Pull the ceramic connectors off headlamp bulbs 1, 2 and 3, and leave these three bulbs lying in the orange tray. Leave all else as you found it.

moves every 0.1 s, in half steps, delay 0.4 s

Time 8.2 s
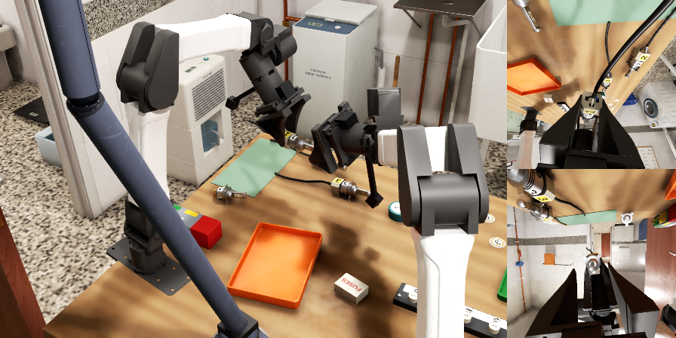C535 R526661493436530570431516430054 L513665507545584471569487572032

R444506552498500502500
R455508541
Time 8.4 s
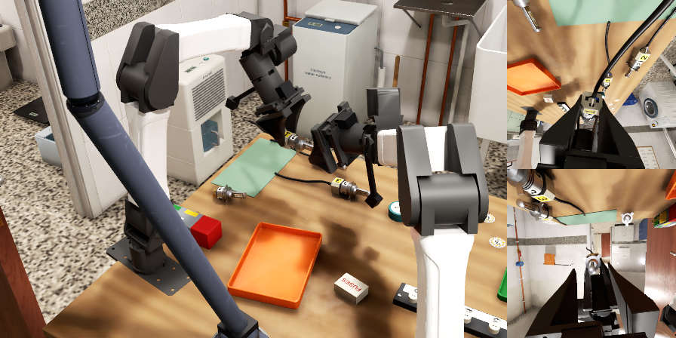C535 R526661494436530570431516430054 L513665507545584471569487572032

R470510528496500502460
R483508515496500500460
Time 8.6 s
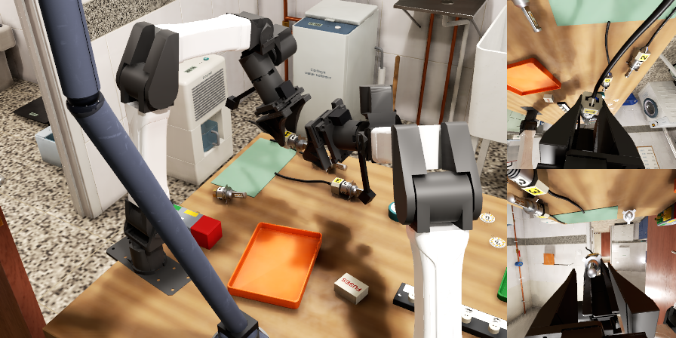C535 R522661498435529570431516430054 L513665507545584471569487572032

R490508507496500500460
R494506504498500500490
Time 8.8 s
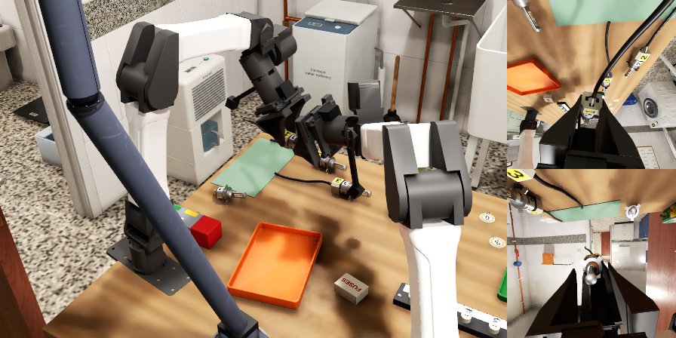C535 R518661502435529570431515430054 L513665507545584471569487572032

R498508504498502500490 L500492500502500498500
R516516497494506498490 L483496515508496505500
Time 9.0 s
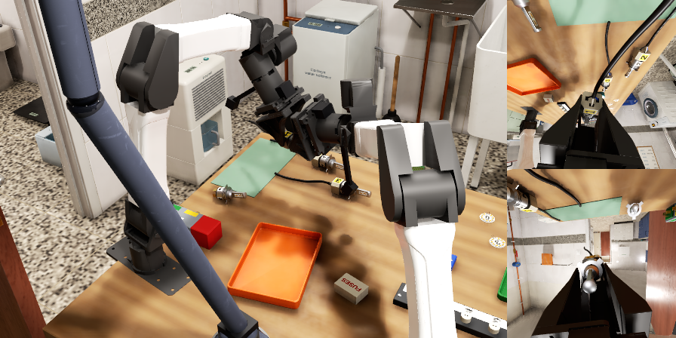C535 R515661504435529570431515429033 L513665507545584471569487572032

R533522487488510497500 L464502535515492513500
R547532484484516495500 L446510550522482522500
R561540481480522496500 L427516564526472528500
R571544481479530494500 L415518577530462532500
R579544482477534492500 L410514587535458536500
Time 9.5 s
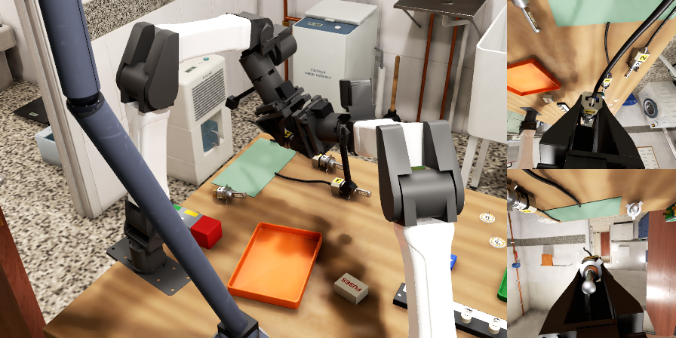C535 R516661504435529570430514430031 L512665508545585472568487572032

R583544488475526492500 L413512591535474538500
R584546492473514494500 L417510592535494539500
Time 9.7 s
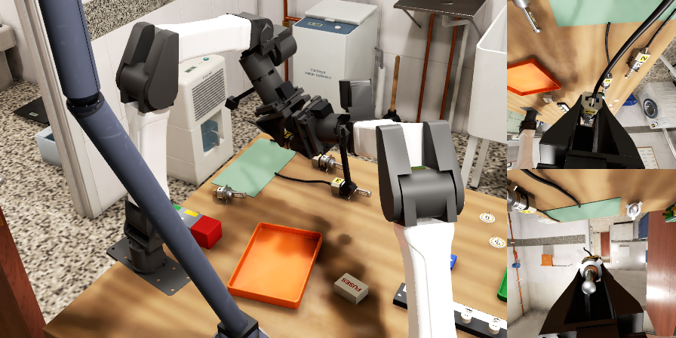C535 R516661504436530570430514430031 L512666508545585473567488573032

R582544492472506496500 L419510592535512541500
R582544492472502496500 L417512594535518543500
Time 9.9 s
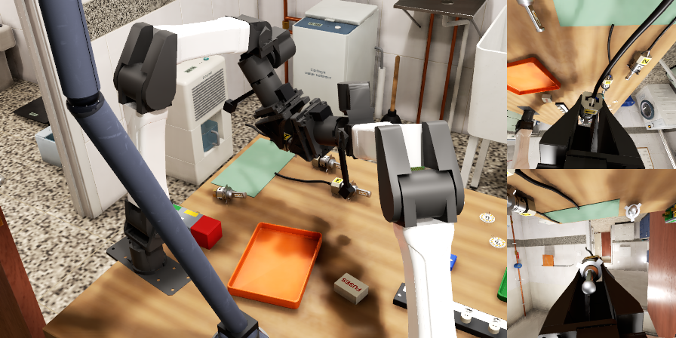C535 R516662503437530572428514432031 L511666508545585474564489576032

R577546488473514494500 L414516589535496539500
R573546483477526494500 L412518583535470536500
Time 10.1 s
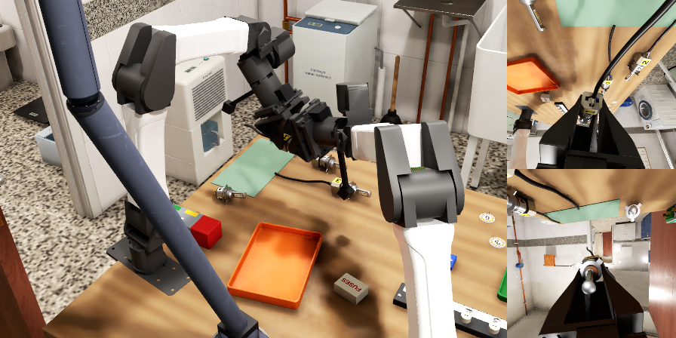C535 R516662503437530572428514432031 L511666507545585474564489576032

R575548482479536494500 L410518581535452534500
R573548483479538494500 L408516581535444534500
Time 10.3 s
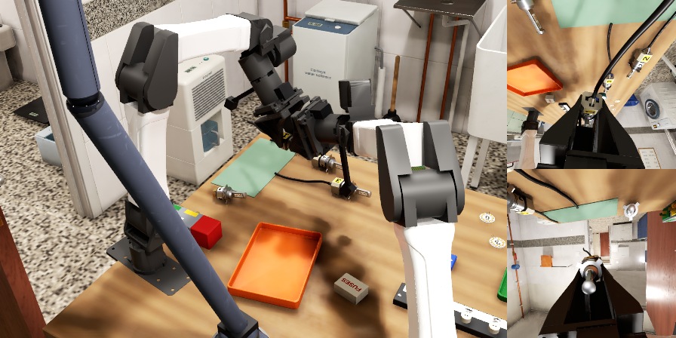C535 R517661503434530569431513429031 L511665508543586472570488570032

R575544484477528494500 L410510583535466536500
R577544490473514494500 L416506586533494538500
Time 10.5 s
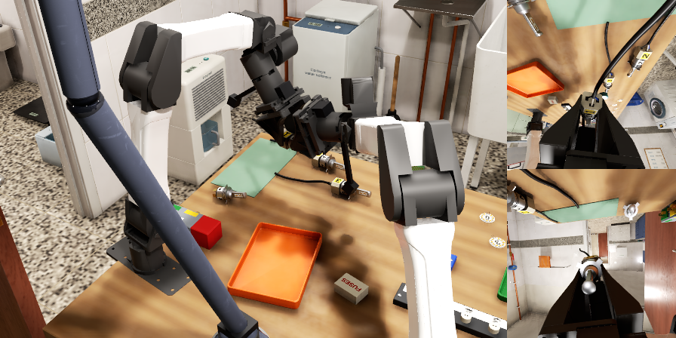C535 R517661504434531568432513428031 L512665508542586471572488568032

R577542488471506494500 L418506586535514541500
R577540490472502496500 L418508588535520541500
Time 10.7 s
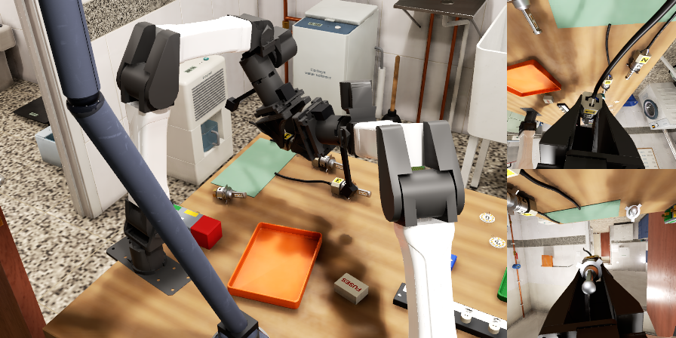C535 R517662503437530571429514431031 L511667508545586474566488574032

R575544488476512496500 L418512584533498538500
R573546485477526494500 L416518581533474534500
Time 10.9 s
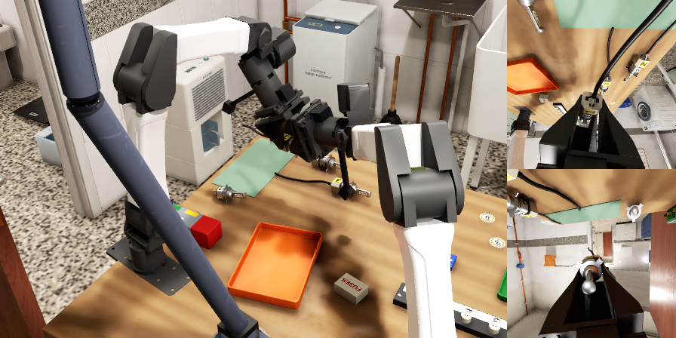C535 R517663503437530572428514432031 L511667508545586475563489577032

R573548485477532494500 L414518579533458534500
R571548483477534494500 L413516577532454532500
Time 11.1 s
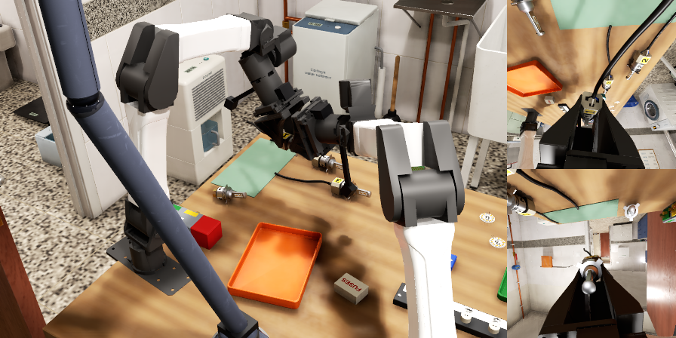C535 R517661503435531569431513429031 L511666508542586472570488570032

L411508577533462534500
R571536483479526494500 L413504577
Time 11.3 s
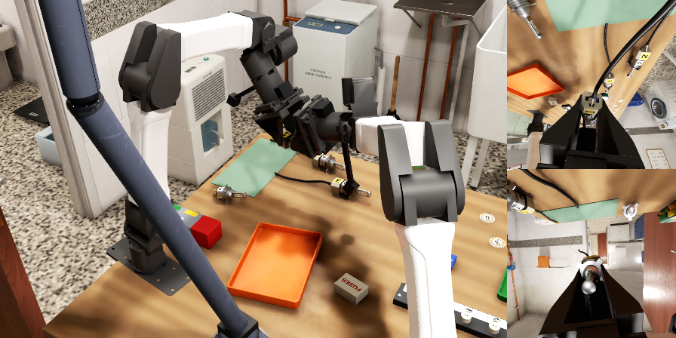C535 R517661503433531568433514427031 L511665508541586471573488568032

hold
hold
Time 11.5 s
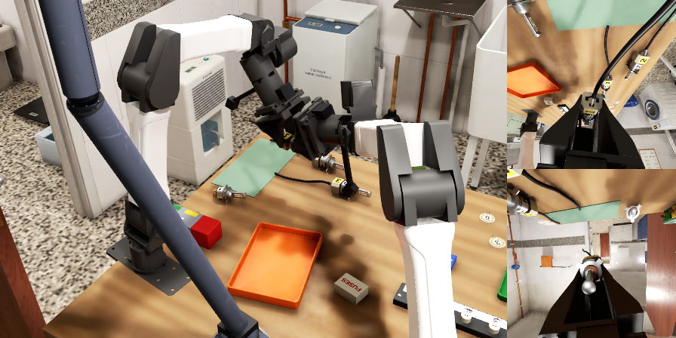C535 R517662504436531570430514430031 L511667509543586474567488573032

hold
hold
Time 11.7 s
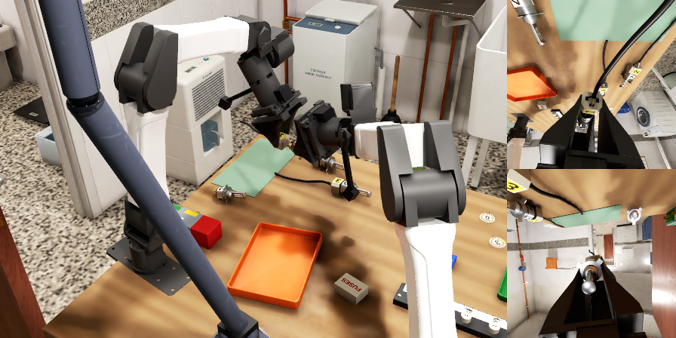C535 R520665503440534573426512434031 L506668514539591483561488578032

hold
R490498477496500498500 L498502498498502498500
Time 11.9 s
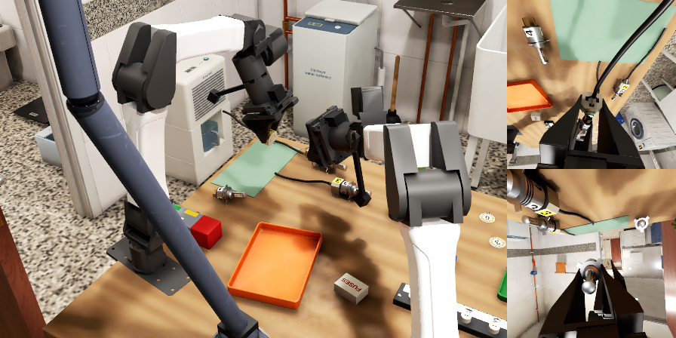C535 R526668502445538574423510437031 L502669517534593489559488580032

R477508458492496495500 L504512494490506497500
R461512431485492491500 L507522487484510495500
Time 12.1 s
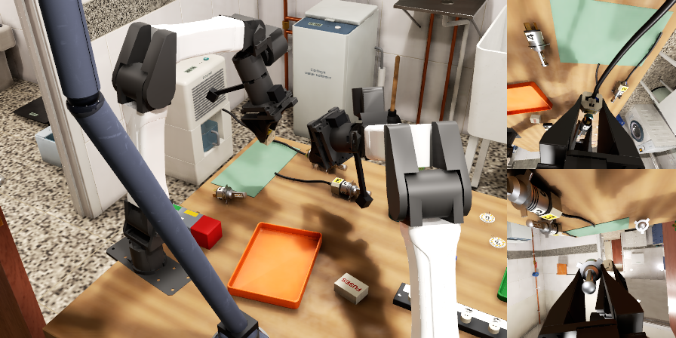C535 R526668502445539574423510437031 L501669518533594490559488580032

R449512412481490489500 L509534481478512498500
R444510400481490489500 L506546477474512498500
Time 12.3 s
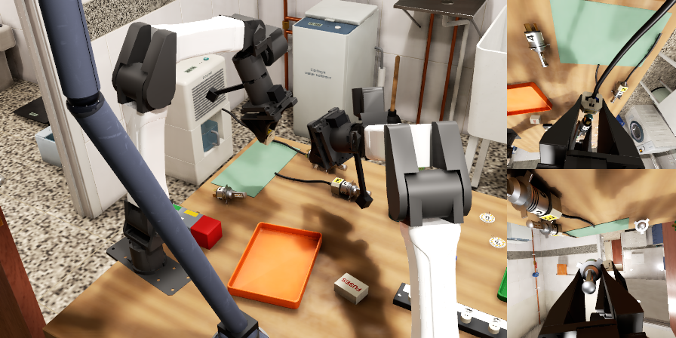C535 R526669502445539574423510437031 L501669518533594490559488580032

R446512396481490489500 L504558474472514498500
R448516398479490490500 L504568476474514496500
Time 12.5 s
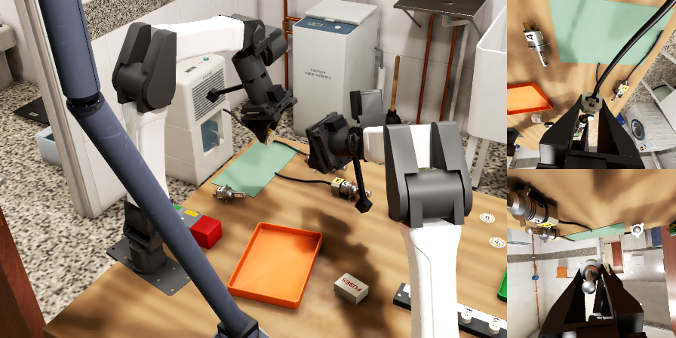C535 R524671498445543572424508436031 L502669517534593487560489579032

R450522397477490488500 L504576478478512496500
R451536403477490486500 L505582482482510495500
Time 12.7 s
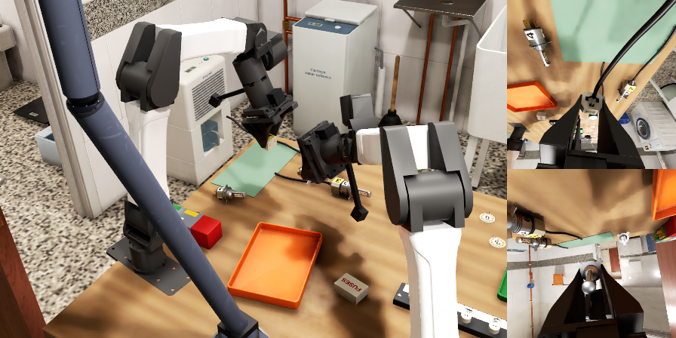C535 R519673490444549567426506433031 L502672516534592480563493577032

R455552411477490486500 L503584486488506497500
R467568434481492485500 L501578490492504497500
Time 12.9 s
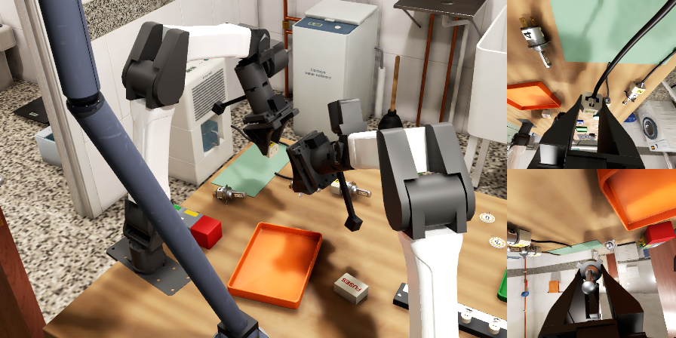C535 R515675481444555562428504431031 L503676514534590472566498575032

R479572459485496487500 L500566494
R489562483489498491500 L500548498
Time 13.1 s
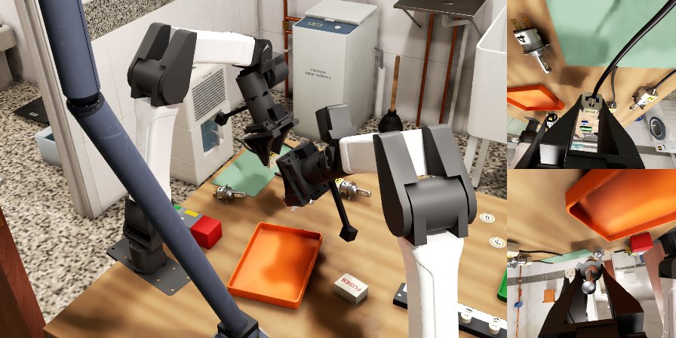C535 R510677473444561556430501428031 L503683512533588466569502572032

R495554492491500493516 L500534498496500500516
R500538494
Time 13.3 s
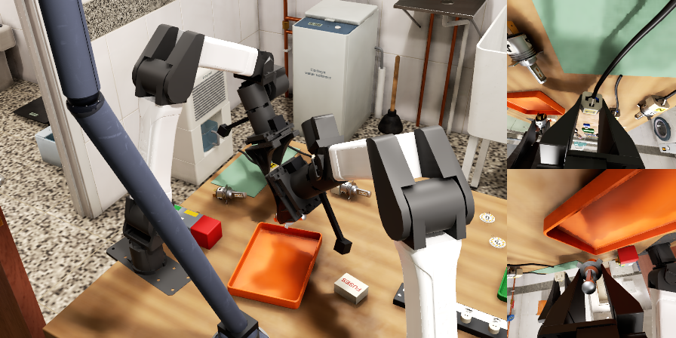C535 R506683466445568549433499426031 L504689511533587462570504571032

hold
L500510498498500498500
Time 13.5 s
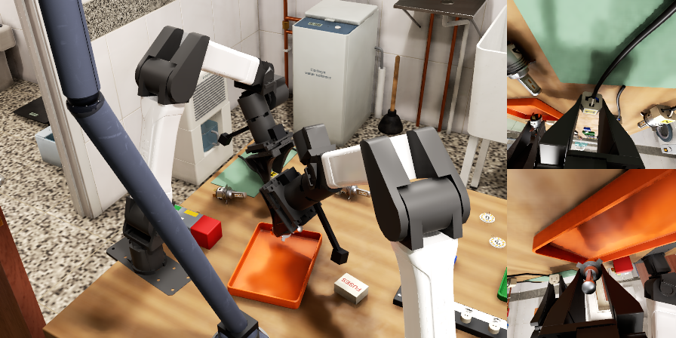C535 R505687463447571546433499425031 L504694511533586462571504570032

R500510494 L500504498
R507488491500498500500 L502478502500500496500
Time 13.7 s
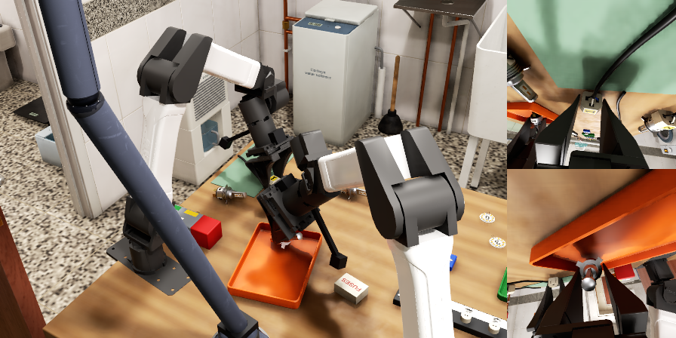C535 R505691463448573545433498425047 L504696511533586462571504570047

R517460487504498504507 L509448509502500496507
R531428490511498509500 L524422522504498494500
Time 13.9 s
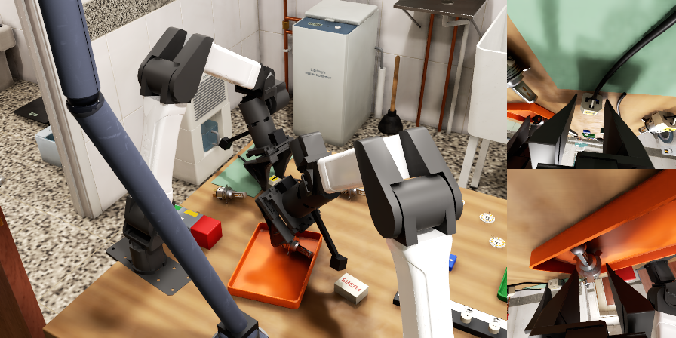C535 R505691463448573545433498426047 L504696511533586461571504570048

R548402504517500513500 L545412539
R565392537527502516500 L566428557505496490500
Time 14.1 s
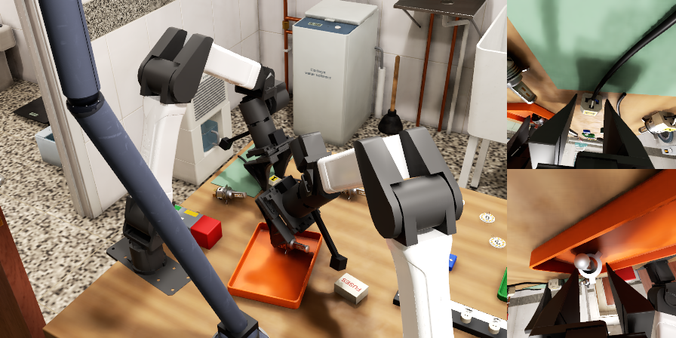C535 R505691463448573545433498426047 L504696511533586461571504570048

R573398563533502518500 L583460570503496490500
R576420579535502517500 L592494575499496490500
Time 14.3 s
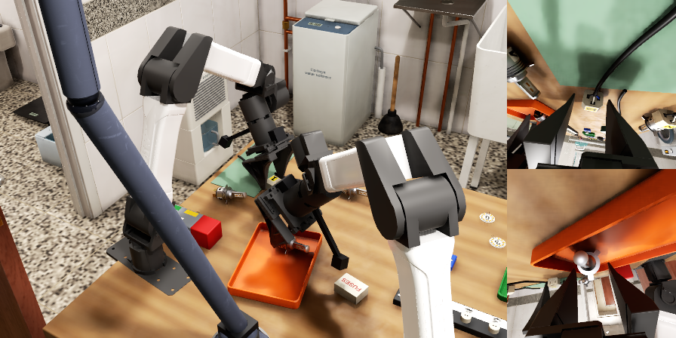C535 R506689462447572545434498425054 L504693511533586460571506570055

R577434587535502517500 L592512573497496490500
R577440589535500517500 L579514562499496492500
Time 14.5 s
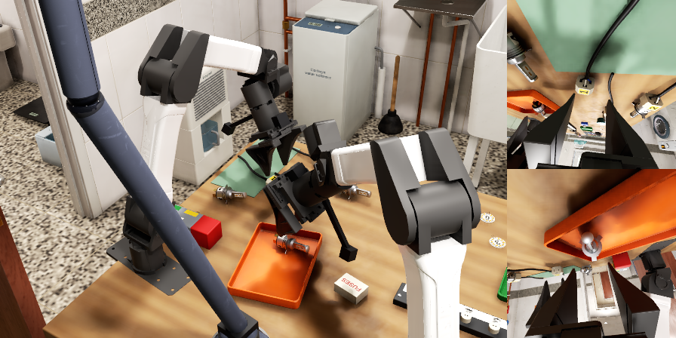C535 R510680463445567549434500425054 L508685515535586463571502571055

R579444588533500518500 L564512547500498494500
R574454581529500516500 L546508531498498494500
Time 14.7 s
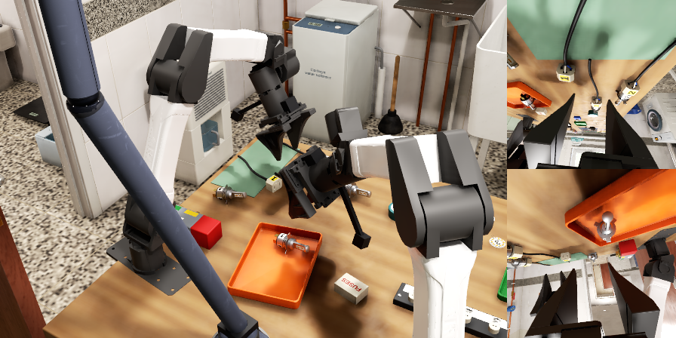C535 R517674468442560555433503426054 L515682522539585465569497572055

R569462569525502514500 L534506520
R552472552521502510500
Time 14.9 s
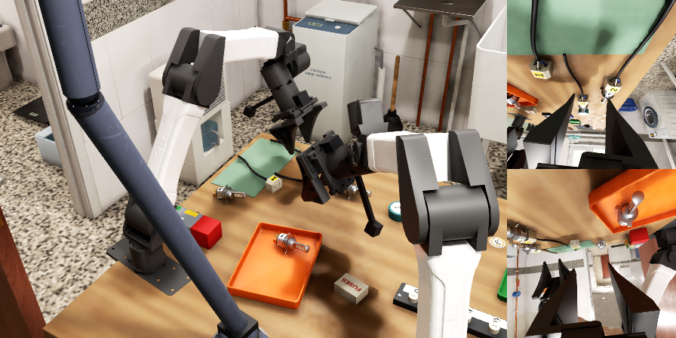C535 R523669475440552561432506427054 L522683529542584466568495573055

R537478537515500509500 L512508501498500500500
R524486524510500505500
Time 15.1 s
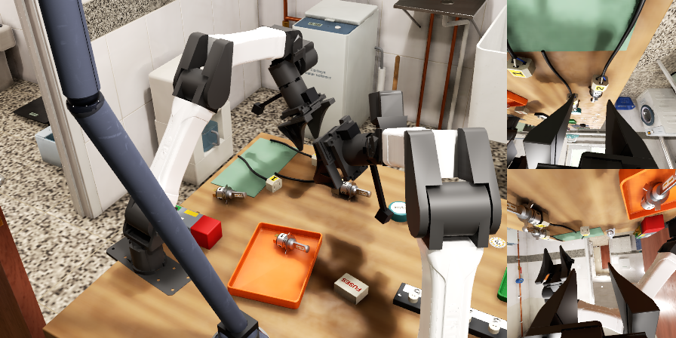C535 R530664482437542566431510428054 L527683533544584467568493573055

R511490515
hold
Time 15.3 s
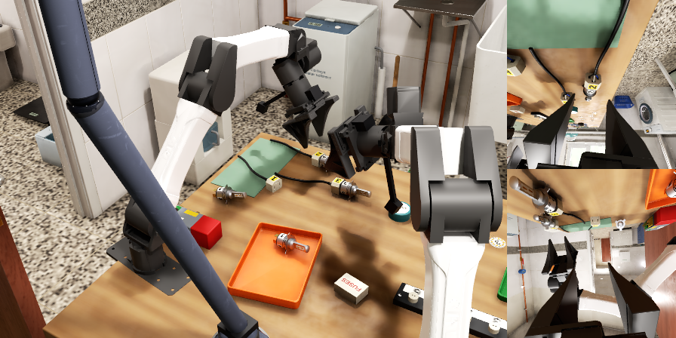C535 R535661487436535569430512429054 L530683535545583467568493573055

hold
L510526493494500504500
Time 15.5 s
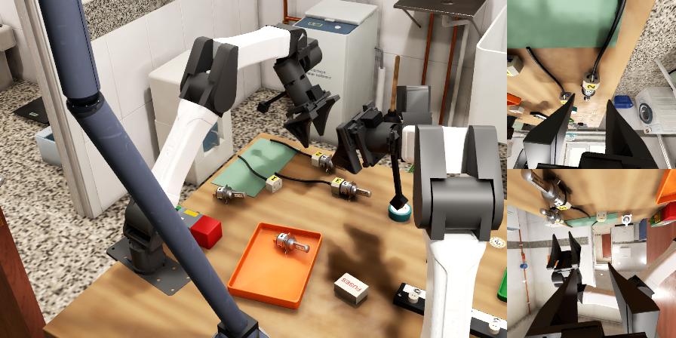C535 R538660489436531570430513430054 L530683535545583467568493573055

R498496506 L513546489493500511500
L517564487491500513500
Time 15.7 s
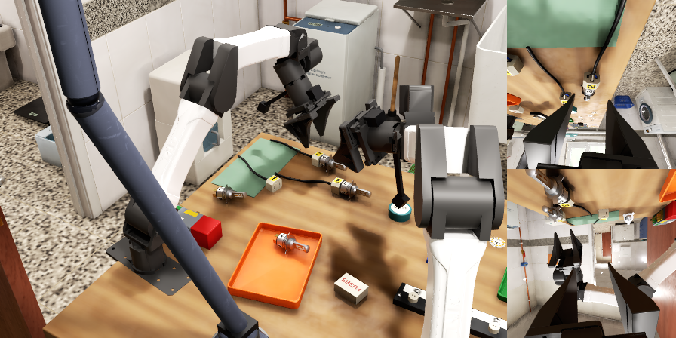C535 R539659490436530571430514430054 L530683535545583467568493573055

R500498506 L517566487493500511500
L513554491494500506500
L510538495496500504500
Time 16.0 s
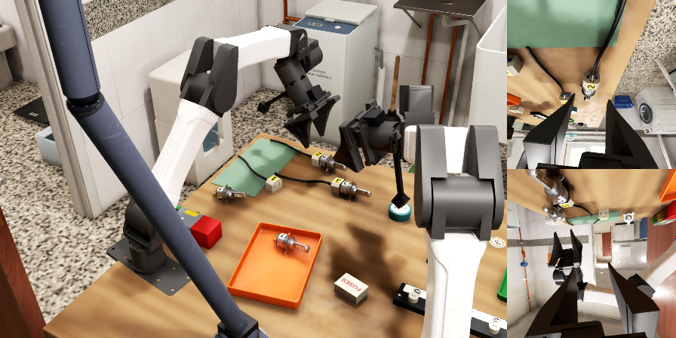C535 R539659490436530571430514430054 L530684535544583467568493573055

L504528496
hold
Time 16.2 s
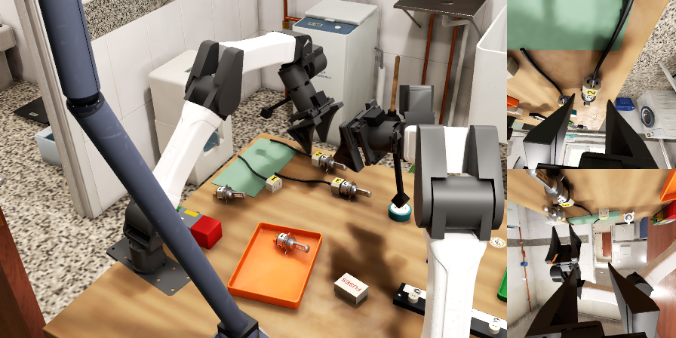C535 R539659490436530571430514430054 L532689534542584465568497573055

hold
L502514498500500502460
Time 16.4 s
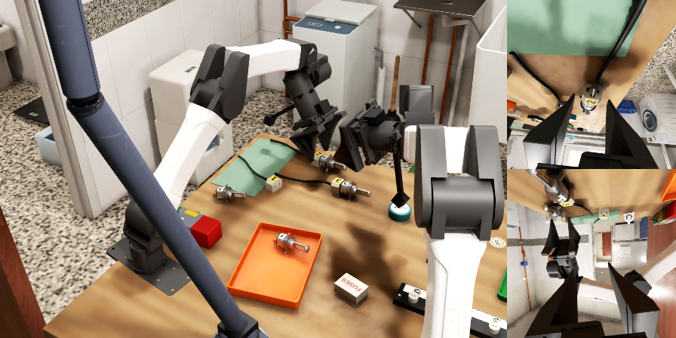C535 R539659490436530571430514430054 L533693533540584463568500573055

L502514498500500502460
L502516498498500502460
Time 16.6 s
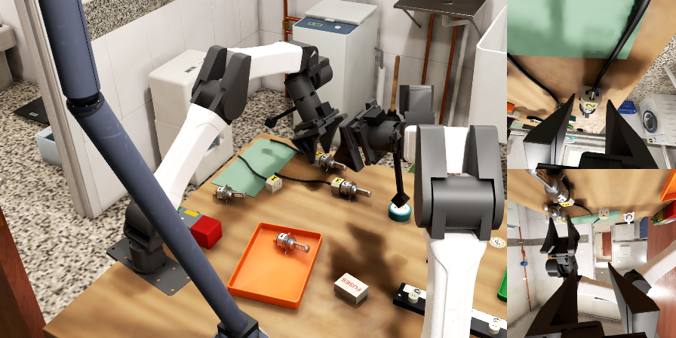C535 R539659490436530571430514430054 L533694532540584463568501573055

L502514498498500504468
L502510496
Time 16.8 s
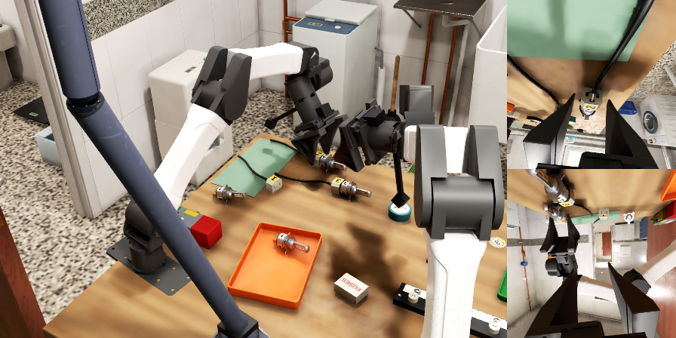C535 R539659490436530571430514430054 L533694532540584462568501573055

R495500510500500500500 L500490494502500500500
R489502515 L497464492504500496500
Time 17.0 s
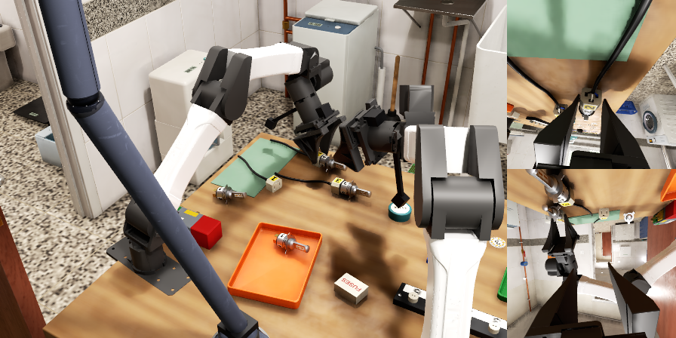C535 R539659490436530571430514430054 L533695533540584463568500574032

R486502523 L491428481510500493500
R478504528 L484396471513500489500
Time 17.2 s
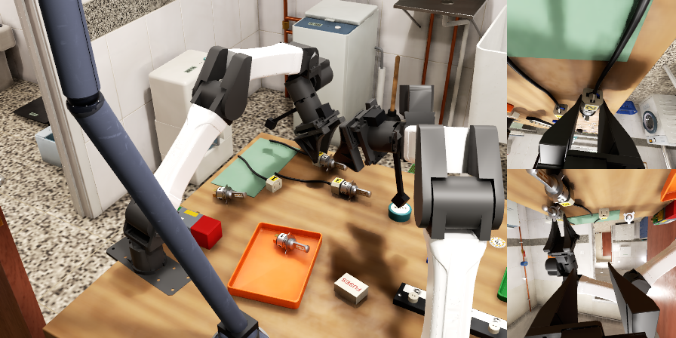C535 R539659490436530571430514430054 L533695533540584463568501574032

R472502530 L473378458517500487500
R472502530 L466380446517500487500
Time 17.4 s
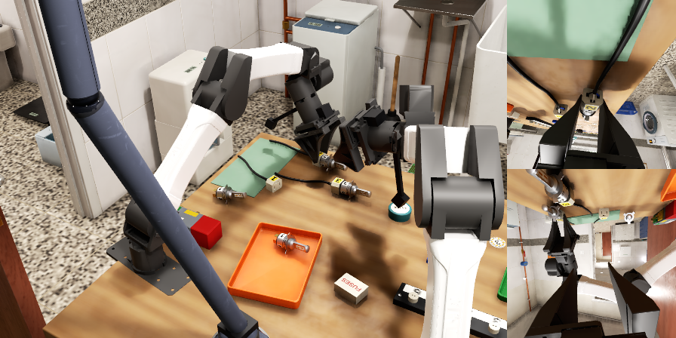C535 R538659490436530571430514430054 L533695533540584463568501574032

R474502528 L457398429513502491500
R474506526 L450418422510502495500
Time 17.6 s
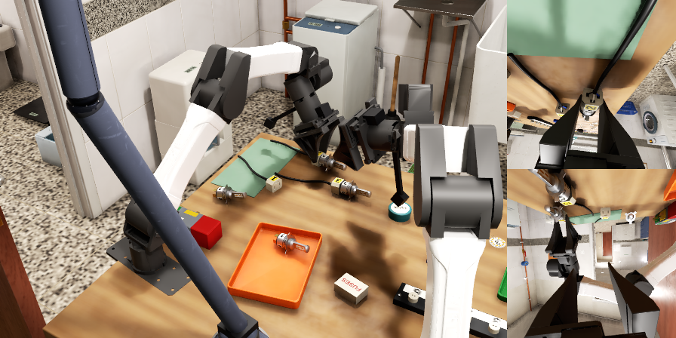C535 R538659492436530571429514431054 L532693531540584463568500574032

R476506524 L450438425506502498500
R479508520 L457452439
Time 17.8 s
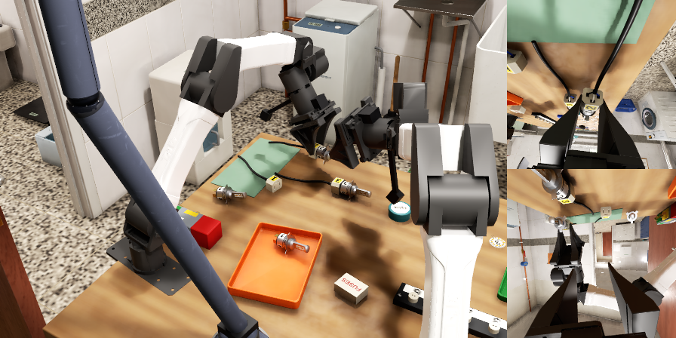C535 R536659494436530571430514430054 L530684528542584466568495574032

R485506517 L469464458
R491504513498500500500 L478474472
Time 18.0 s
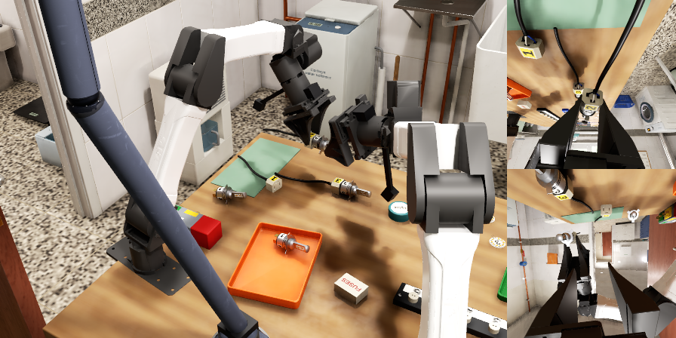C535 R534659496436530571430515430054 L527674523545584470568490573032

hold
L493488488
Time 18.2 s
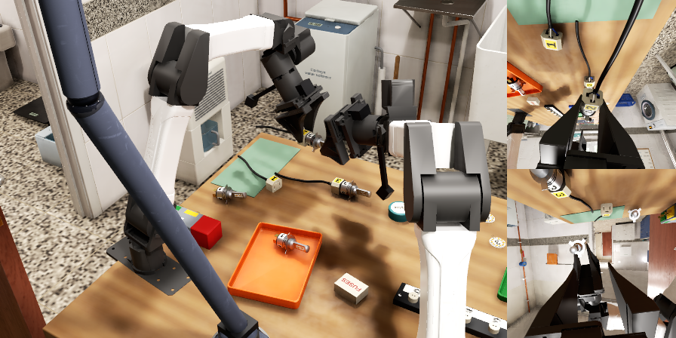C535 R532659497436530571430514430054 L522669517545584471568489572032

hold
L497492492
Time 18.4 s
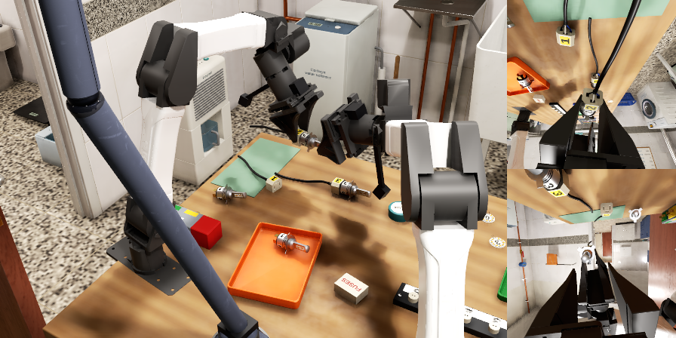C535 R531660498436530571430514430054 L519666513545584471568488572032

hold
hold
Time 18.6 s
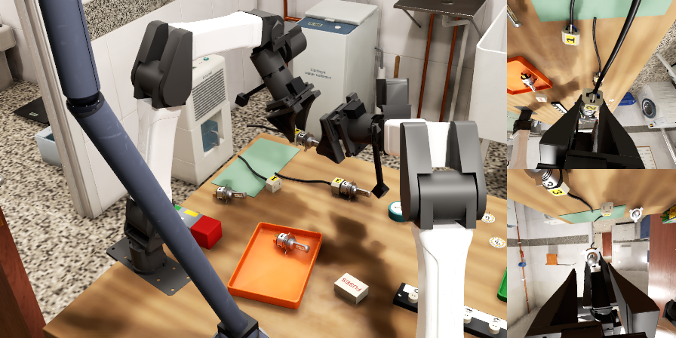C535 R530659499436530571430514430054 L518665512546584471568488572032

hold
R478510522498502502500 L498492494
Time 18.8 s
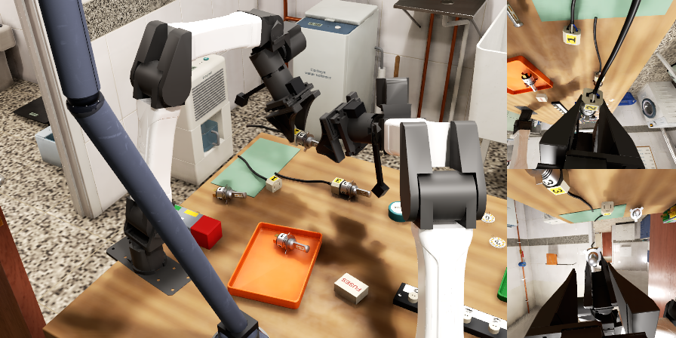C535 R530659499436530571430514430054 L518665511546584471568488572032

R457516537
R443522548496500504500
R445524548
R459518541
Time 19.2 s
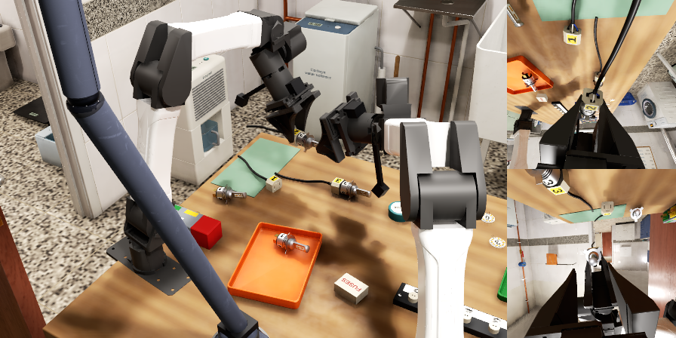C535 R530659499436530571430514430054 L518666511546584471568488572032

R472512528498502500460
R483508517498502500460
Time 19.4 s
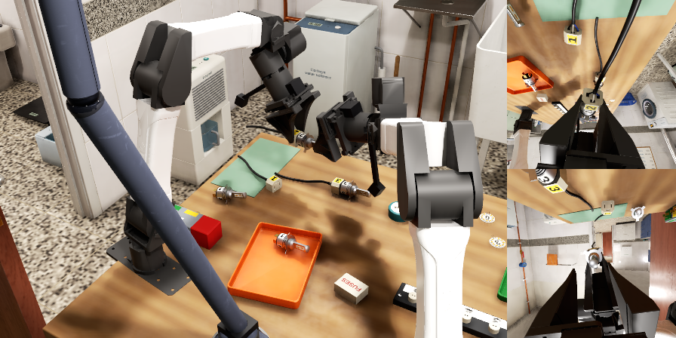C535 R528660502436530571429514431054 L518666511545584471568488572032

R491506509498500500460
R494508506498500500468
